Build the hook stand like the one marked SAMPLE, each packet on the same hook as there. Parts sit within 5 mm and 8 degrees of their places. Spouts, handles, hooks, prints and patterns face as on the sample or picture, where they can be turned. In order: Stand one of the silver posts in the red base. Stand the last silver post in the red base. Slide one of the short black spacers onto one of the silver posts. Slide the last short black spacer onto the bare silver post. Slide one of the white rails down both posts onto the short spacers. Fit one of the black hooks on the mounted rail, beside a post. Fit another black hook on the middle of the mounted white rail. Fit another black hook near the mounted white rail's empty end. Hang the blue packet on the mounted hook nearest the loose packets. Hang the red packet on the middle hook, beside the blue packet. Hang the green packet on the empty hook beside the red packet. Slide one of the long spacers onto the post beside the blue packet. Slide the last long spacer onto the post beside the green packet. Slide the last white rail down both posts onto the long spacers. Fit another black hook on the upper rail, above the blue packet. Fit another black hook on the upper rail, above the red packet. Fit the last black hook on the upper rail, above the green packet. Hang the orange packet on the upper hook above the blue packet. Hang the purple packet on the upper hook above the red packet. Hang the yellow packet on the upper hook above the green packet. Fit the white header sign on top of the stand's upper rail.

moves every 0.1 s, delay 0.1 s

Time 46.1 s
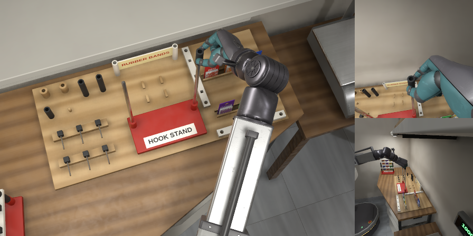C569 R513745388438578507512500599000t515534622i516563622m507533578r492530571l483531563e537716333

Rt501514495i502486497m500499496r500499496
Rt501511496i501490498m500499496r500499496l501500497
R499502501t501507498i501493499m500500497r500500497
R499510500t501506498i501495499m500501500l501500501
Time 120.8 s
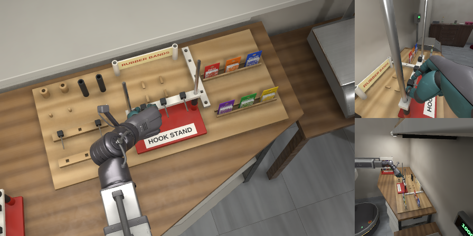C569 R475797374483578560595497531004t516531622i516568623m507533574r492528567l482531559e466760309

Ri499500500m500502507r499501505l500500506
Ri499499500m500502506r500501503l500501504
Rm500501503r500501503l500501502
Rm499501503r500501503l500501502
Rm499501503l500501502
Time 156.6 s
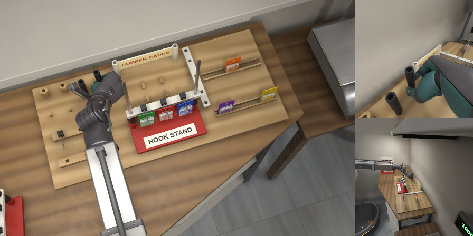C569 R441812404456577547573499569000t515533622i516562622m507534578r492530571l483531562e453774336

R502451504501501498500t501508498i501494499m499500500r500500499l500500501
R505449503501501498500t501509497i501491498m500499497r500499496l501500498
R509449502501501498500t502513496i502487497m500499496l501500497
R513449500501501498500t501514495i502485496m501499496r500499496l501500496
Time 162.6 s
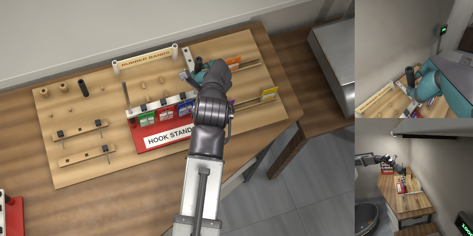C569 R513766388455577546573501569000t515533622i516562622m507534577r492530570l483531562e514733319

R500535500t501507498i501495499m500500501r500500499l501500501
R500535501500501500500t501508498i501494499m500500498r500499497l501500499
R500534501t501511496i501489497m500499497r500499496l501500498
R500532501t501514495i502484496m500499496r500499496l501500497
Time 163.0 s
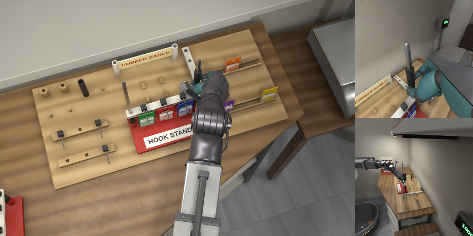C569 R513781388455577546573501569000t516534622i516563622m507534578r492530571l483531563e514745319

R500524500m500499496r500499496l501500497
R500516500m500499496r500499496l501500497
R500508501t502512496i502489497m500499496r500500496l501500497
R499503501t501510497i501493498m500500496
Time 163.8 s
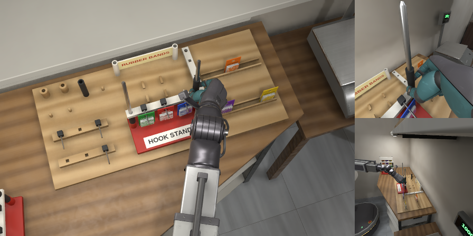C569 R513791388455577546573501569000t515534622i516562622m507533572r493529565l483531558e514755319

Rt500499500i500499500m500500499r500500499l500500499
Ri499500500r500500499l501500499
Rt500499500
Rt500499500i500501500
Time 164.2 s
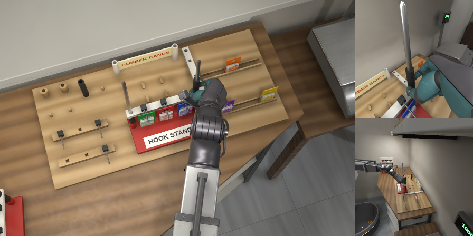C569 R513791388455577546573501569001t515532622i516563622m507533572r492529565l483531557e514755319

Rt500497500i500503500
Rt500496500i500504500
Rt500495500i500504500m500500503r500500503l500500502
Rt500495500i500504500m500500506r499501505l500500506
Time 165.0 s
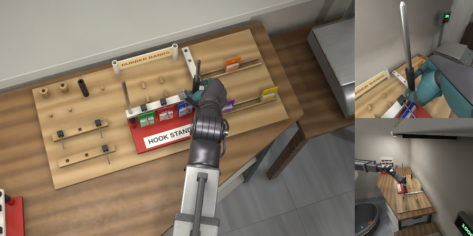C569 R513791388455577546573501569011t515525622i516569623m507534581r492530571l482531564e514755319

Rm500501503r500501503l500502504
Rm500501503r500501503l500501502
Rm500501503r500501503l500501502
Rl500500502
Rr499500502
Rl500500502
hold
R501499500
R506496495
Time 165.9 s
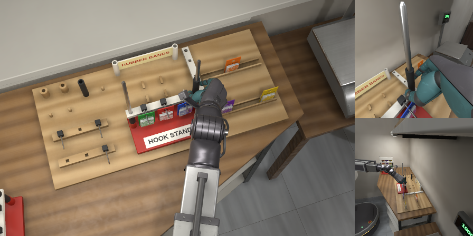C569 R513791388455577546573501569013t515525622i515570623m506536587r491531578l481532570e514755319

R511492489
R514488484
R513484481
R504476477499501500500
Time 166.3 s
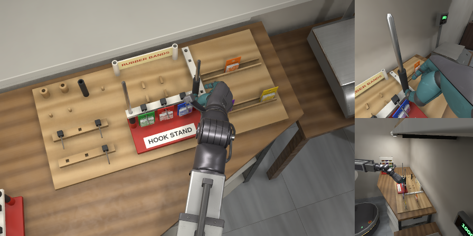C569 R517788383455577546573501569013t515525622i515570623m506536587r491531578l481532570e517752314

R492467475499502500500
R479464477499502500500
R471464479498502500500
R465467482498502500500
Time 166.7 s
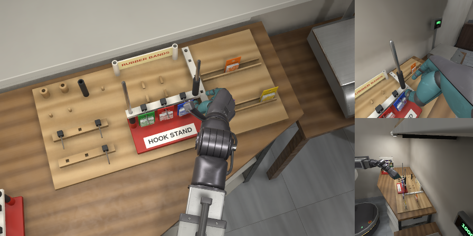C569 R515775373456577546574502567013t515525622i515570623m506536587r491531578l481532570e514741304

R461470484499503500500
R458473486499503500500
R455476487499502501500
R453480489499502501500
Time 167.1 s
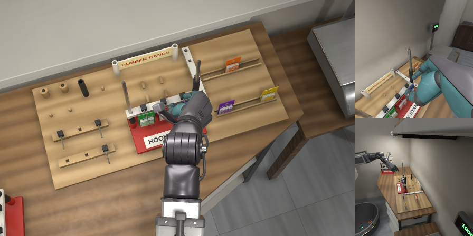C569 R499761365459578547577503563013t515525622i515570623m506536587r491531578l481532570e500730297

R451484491499502500500
R450490495500502500500
R449497498500502500500
R449505502500502500500
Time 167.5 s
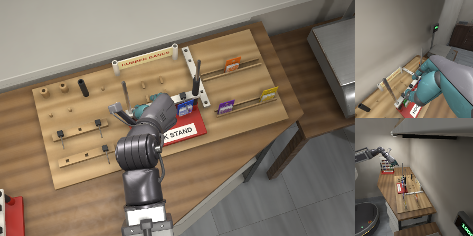C569 R478754360461579548580504560013t515525622i515570623m506536587r491531578l481532570e482724294

R451513507500503500500
R455521511500503500500
R459527514501502500500
R465533518501502500500
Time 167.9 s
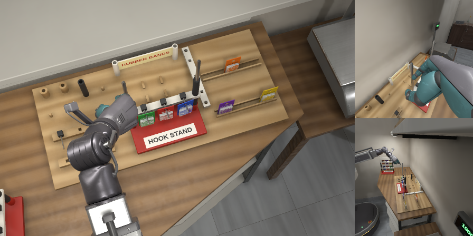C569 R456759362463579550583503556013t515525622i515570623m506536587r491531578l481532570e462728297

R470536520501502500500
R474539522501502500500
R479541523
R483542524501502500500
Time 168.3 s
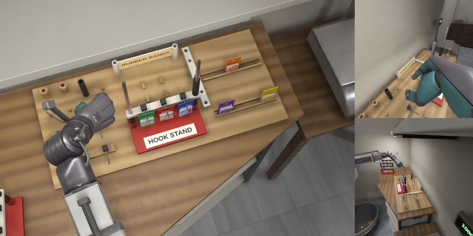C569 R442775370465578552584501554013t515525622i515570623m506536587r491531578l481532570e449741304

R485542525
R487543525501502500500
R489543526
R491543526500502500500
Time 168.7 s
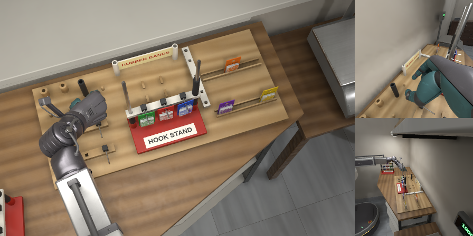C569 R435793381467577555586501551013t515525622i515570623m506536587r491531578l481532570e441757315

R492541525500502500500
R493536522501502500500
R494529519
R494523516500501500500
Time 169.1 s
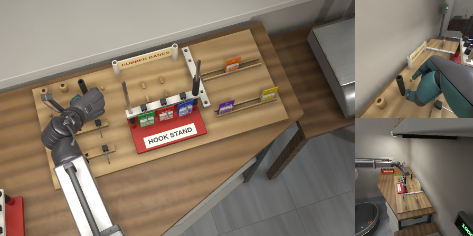C569 R431811392469577556587500549013t515525622i515570623m506536587r491531578l481532570e436772325

R494519514
R495515512
R496512509
R498506505
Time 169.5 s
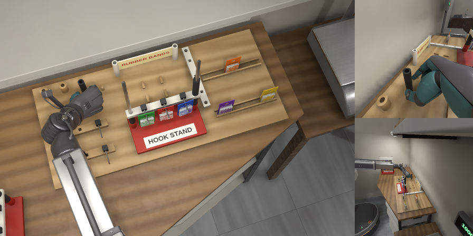C569 R428820398469576557588500548013t515525622i515570623m506536587r491531578l481532570e432780332

hold
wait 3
Rt500504500i500499500
Rt500505500i500496500
Rt500505500i501492500
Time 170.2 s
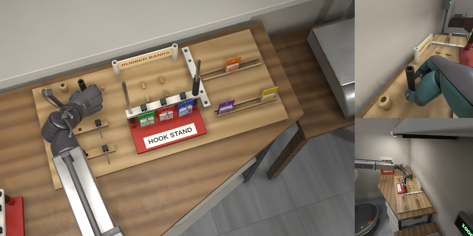C569 R427822399469576557588500548013t515525622i515570623m506536587r491531578l481532570e432781333

Rt500505500i500497500
Rt500504500i501496500
Rt500501500i500499500
Rt500505498i501493499m500499499r500499498l501500499
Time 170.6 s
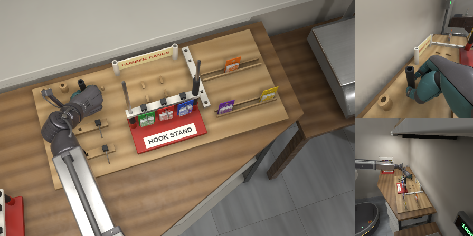C569 R427822399469576557588500548004t515532622i515564623m506536587r491531578l481532570e432781333

Rt501510496i502488497m500498496r501499496l502500497
Rt501515495i502484496l502499496
Ri502486496m500498496r500499496l502499496
Rm500498496r500499496l502499496
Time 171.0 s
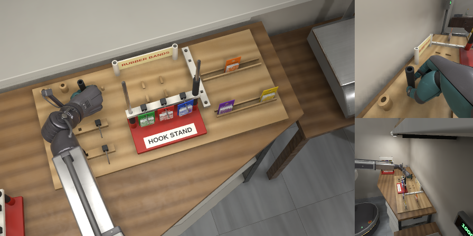C569 R427822399469576557588500548000t515533621i516561622m506535584r492531576l483532567e432781333

Rt502513496i502489497m500498496r500499496l501499496
Rt501510497i501493498m500499496r500499496l501499496
Rt501507498i500496499m501499496r500499496l501500497
Rt501506498i500498499m501499496r500499496
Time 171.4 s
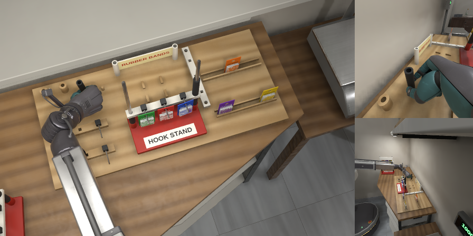C569 R428822399469576557588500548000t515532622i516560622m506533579r492529571l484530562e432781333

R500496501t501504499i500499500m500500498r500500497l500501500
R500488501t501503499i500499500m500501501r500501499l500501503
R501480500i500499500m500502503r500501501l499501504
R502476499t500505498i500496499
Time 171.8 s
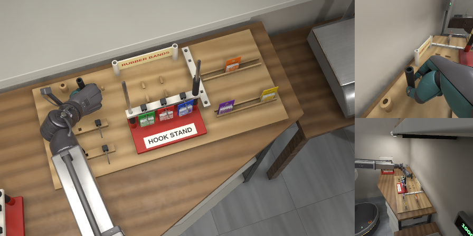C569 R427818399469576557588500548000t516532622i516562622m507533577r492529570l483531561e432779333

R503470497t500508498i501493499m500501500r500500499l500500502
R506462493t501510497i502490498m500499497r500500496l501500498
R510456489t501514495i502486496m500499496r500499496l501500497
R512453487m500499496r500499496l501500496
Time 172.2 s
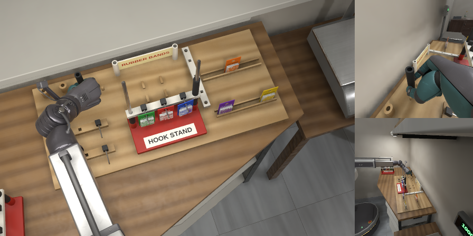C569 R429803397469577556588500548000t515533622i516561622m507533577r492530569l483531562e433768331

R512452485t501510497i501491498m500499496r500499496l501500497
R512453485t501509497m500499496r500500496
R513453484499500501500t502513495i502487496m500500497
R514453483t502512496i502489497m500500498r499500497l501500499
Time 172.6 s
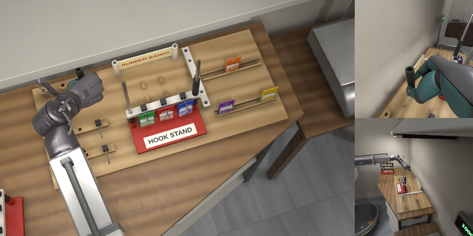C569 R435782390469577556588500548000t515533622i516561622m507532572r492529565l483531558e438750324

R514453483t501509497i501492498
R515454483t500510497i501491498
R516455482t501514495i502487496
R517455481i502486496l500500501
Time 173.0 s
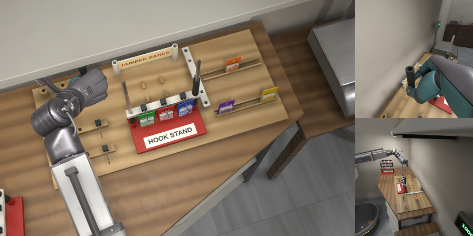C569 R441761382469577556588501548000t515533622i516561622m507532571r492529564l483531557e444732317

R518456481m500500499
R520458481
R524460481t502515495i503485496l501500500
R528462480
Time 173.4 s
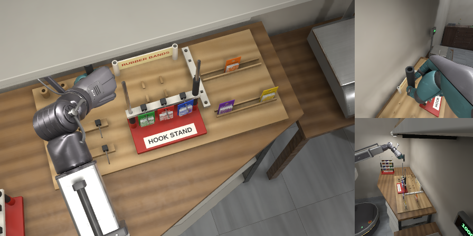C569 R449742373468577556588501548000t515533622i516561622m507532570r492529564l482531557e451716309

R533471482
R538483485t502513496i501489497
R536498491501500499500t501510497i499493498
R528514499t501508498i499496499m500500501l501500501
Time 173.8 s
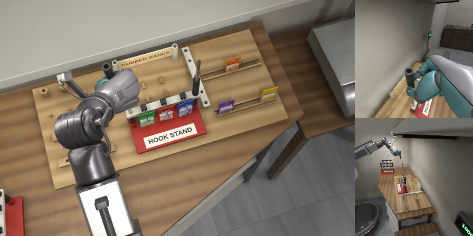C569 R465731365468577556588501548000t515532622i517559622m507532570r492529564l482531557e463706301

R516521504t501506498i499498499m500500503r500501501l501500503
R505519506t501505499i500498500m500501506r500501503l501500505
R499512505t501504499i500499500m500501507r500501505l501501506
Rm499501507r499501505l501501506
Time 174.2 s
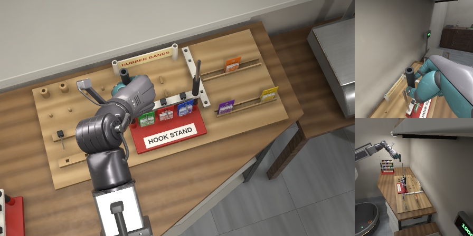C569 R470739366469576556588500548000t515532622i516561622m507533574r492529566l483530559e470712300

R500501501t500503499m499501506r499501505l500501506
Rm499501505
Rt500505498i500497499m500501503r500500502
R499500503t501506498i501496499m500501500r500500499l501500501
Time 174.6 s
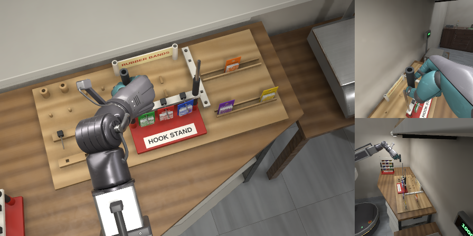C569 R470739366469577556588500548001t515532622i516562622m506534581r491530573l482531565e470713300

R498500505t501507498i501493499m500500498r500499498l501500499
R498500506t501511497i502489498m500499496r500499496l501500498
R497501506t501515495i502484496m500499496r500499496l502500496
R497501506499501500500m501499496r500499496l502500496
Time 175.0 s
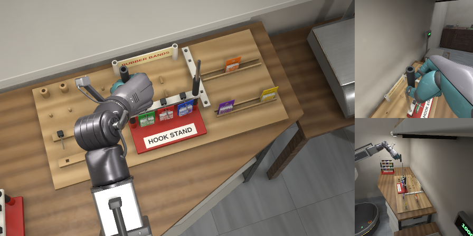C569 R469739368469577556588500548000t515533622i516561622m506534579r492530571l482531564e469713302

R498500506t501512496i501490498m501499496r500499496l501500496
R498500506t501509497i501494499m500499496r500499496l501500497
R498501506t501507497i500496499m500500496r500500496
R497501506t501506498i500498499m500500499r500501498l501500501
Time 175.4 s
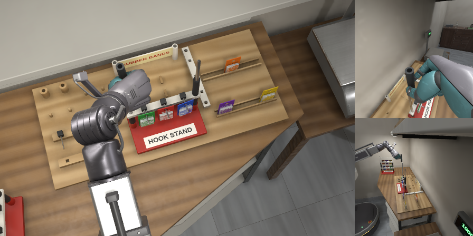C569 R468740370470577556588500547000t515532622i516560622m507533574r492529567l483531559e468713304

R497501505499500500500t501505499i500498500m500501503r500501501l500500504
R498502504t501504499i500498500m500501505r500501503l500500506
R499504504m500501506r499501504l500501506
R500505503m500501505l500501505
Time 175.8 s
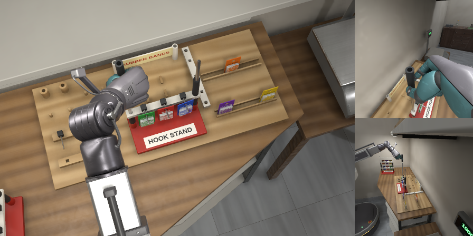C569 R467740372470577555588501547000t516532622i516561622m507534577r492530570l483531562e466713306

R500506501r500500502
R501506501t500506498i500496499
R501505501m500500499r500500498l501500500
R500505501t501507498i501494499l501500499
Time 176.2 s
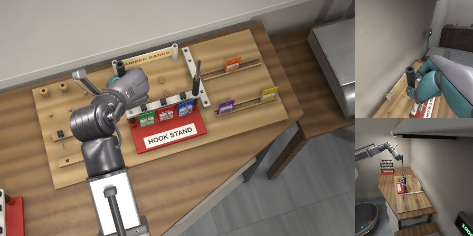C569 R467743372470577555588501547000t516533622i516562622m507534580r492530573l482531565e466715306

R500506501t501511497i501490498m500499497r500499496l501500498
R500505501t502515495i503485496m500499496r500499496l501500497
Ri502485496m500499496r500499496l501500496
Rt501511496i501489497m500499496r500499496l501500496
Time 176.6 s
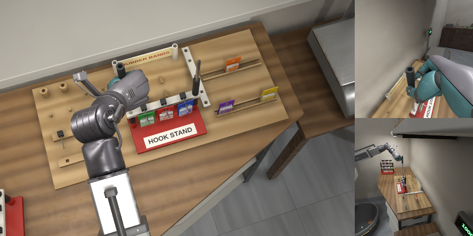C569 R467745372470577555588501547000t516533622i516561622m507533577r492529570l483531562e466717306

Rt501508497i501492498m500499496r500499496l501500497
Rt501506498i501495499r500500497l501500499
R500505501t500505498i500496499m500500501r500501499l501500502
R500514501t501509497i501492498
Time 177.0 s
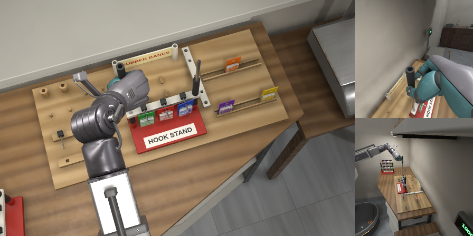C569 R467745372470577555588501547000t516533622i516562622m507532573r492529566l483531558e466717306

R500524501i501490498m500501500r499501498l500500501
R501531500t501512496i502488497m500500498
R501534501t501515495i502485496m500500497r499500496l500500499
R500535501t501514495i502487496m500499497l501500499
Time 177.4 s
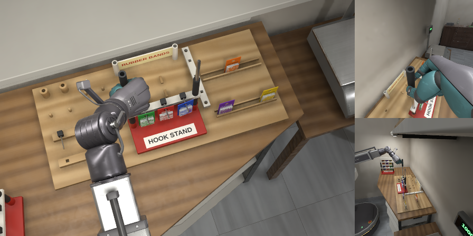C569 R467756372470577556588501547000t515533622i516561622m507533573r492530566l483531559e467725306

R500536501t501511497i501490498l501500499
R500535500t501508497i501493498m500500499r500500498
R500535500t501509497i501492498m500500501l501500501
R500535501t501508497m500500501
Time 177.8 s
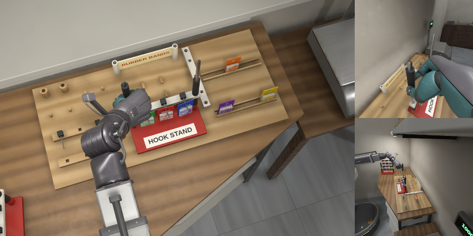C569 R467772372470577556588501547000t515533622i516561622m507532571r492529565l483531557e467738305

R501535501t501507498i501494499m500500502r500500499l501500502
R501533501t501508498i501493499m500500502r500500501l501500503
R500528501t502512496i502489497l501500502
R500521500m500500499r500500498l501500501
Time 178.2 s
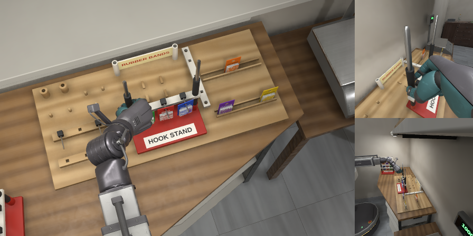C569 R467787373470577556588501547000t515533622i516561622m507532573r492529566l483531559e467750305

R500512500t501509497i501491498m500500498l501500499
R500505501t501510497i501490498
R500501501t501514495i502486496
Rm500500499
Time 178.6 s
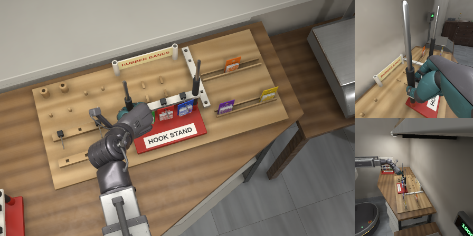C569 R467791373470577556588501547000t516533622i516561622m507532571r492529565l483531557e467755305

Rt501510497i501491498
Rt501505498i501496499r500500499
Rt501500500i500500501m500500501r500500501l500500501
Rt500499500m500500501r499500500l500500501
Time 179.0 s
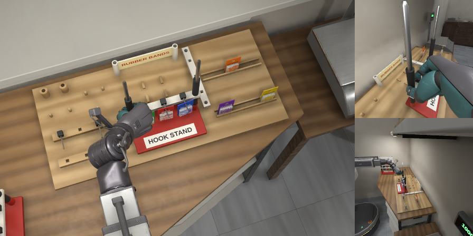C569 R467791372470577555588501547000t516533622i516562622m507532571r493529565l483531557e467755305

Rt500499500i499500500r500500499l501500500
Rt500499500i500501500r500500499l500500499
Rt500499500i500501500
Rt500495500i499505501m500500501r500500501l500500501
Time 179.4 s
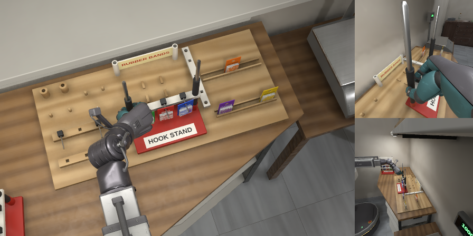C569 R467791372470577555588501547002t516531622i516563622m507532572r493529565l483531557e467755305

Rt499493500i499507501m500500506r499501505l500500502
Rt499495500m500500507r499501506l500501508
Rm499503510l500500506
Rr499502508l500500507
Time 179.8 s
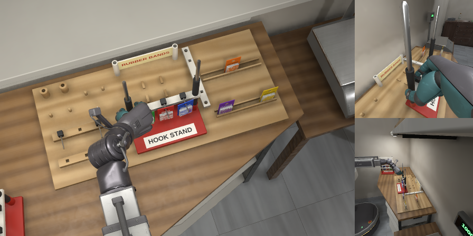C569 R467791372470577555588501547011t515525622i515569623m507532578r492530570l482531561e467755305

Rm499502506r500501507l500501503
Rm500501503r500500505l500501502
Rm500501503r500501503l500502505
Rm500501503l500501505
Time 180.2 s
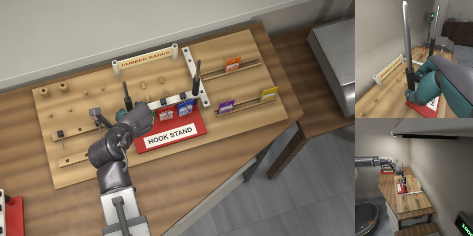C569 R467791372470577555588501547012t515525622i515570623m506535584r492530577l482531566e467755305

Rm500501502
hold
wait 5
R504496494t500498500i500502500
R508492487
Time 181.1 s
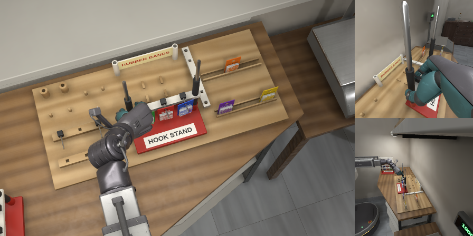C569 R467791372470577555588501547013t515525622i515570623m506536587r491532579l482532570e467755305

R511489483498500500500
R513487485496501499500
R518484494491502497500
R523481504487504496500
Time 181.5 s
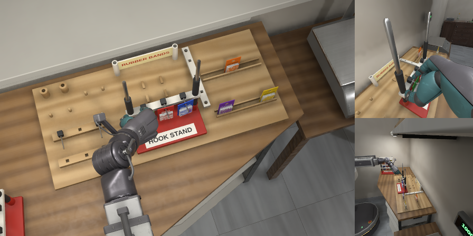C569 R471787366470579553588502547016t515523622i515572623m506536587r491532579l482532570e470750299

R525481516485505495500
R524484526484504495500
R522491537484504495500
R518499545485504495500
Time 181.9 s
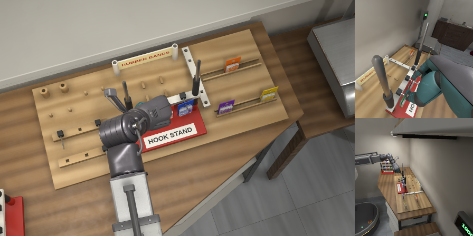C569 R482779371479591537591505541016t515523622i515572623m506536587r491532579l482532570e474738314

R515508549488504496500
R512514550491503497500
R512519547495502498500
R513523545498501499500
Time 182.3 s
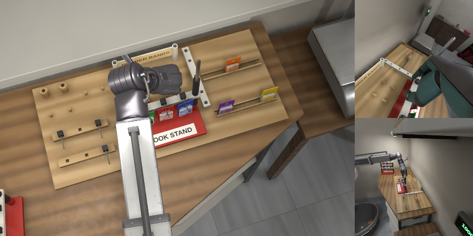C569 R489782390486597519594507534016t515523622i515572623m506536587r491532579l482532570e476736343

R517527540500500500500
R522528537501499501500
R526530532502499501500
R530531527503499501500
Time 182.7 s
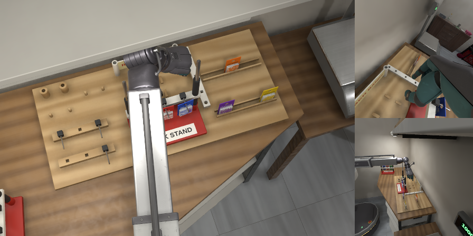C569 R497793409486598517594508534016t515523622i515572623m506536587r491532579l482532570e482745362

R530535520
R529537514500500500500
R521536508498500500500
R512533504496501499500
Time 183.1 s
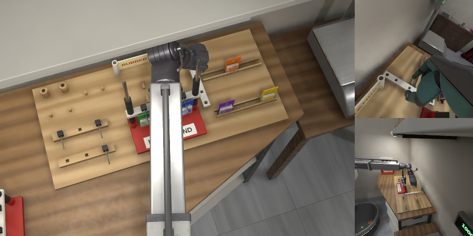C569 R510808418485597518593508535016t515523622i515572623m506536587r491532579l482532570e494758371

R506525501
R502517501499500499500
R500509500
hold
